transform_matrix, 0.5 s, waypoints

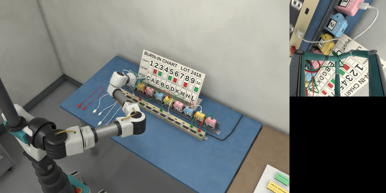R 809 -109 902, 76 -3 -65, 65 5 76, 0, tips 0 -2 165, 7 3 168, -7 3 168. Base. Camera -272 -955 2300, 52 40 -75, 57 -82 -4
matrix: -0.012 0.651 0.759 0.809 0.998 0.052 -0.029 -0.109 -0.059 0.758 -0.650 0.902; gripper: 0.000; thumb: 0.000 -0.002 0.165; index: 0.007 0.003 0.168; middle: -0.007 0.003 0.168
base: 0.000 0.000 0.000

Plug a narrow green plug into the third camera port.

matrix: -0.011 0.651 0.759 0.809 0.998 0.052 -0.030 -0.109 -0.059 0.758 -0.650 0.902; thumb: 0.000 0.002 0.163; index: -0.003 -0.001 0.161; middle: 0.004 -0.002 0.161
